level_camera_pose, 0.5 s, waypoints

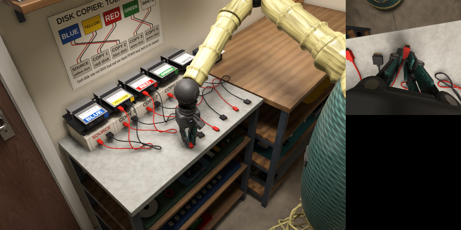R 1 835 818, -1 100 -1, -94 -1 -34, 14. Camera 861, -5 65 76, 100 7 0
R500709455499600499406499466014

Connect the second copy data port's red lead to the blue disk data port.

R488685452499600499402499518000
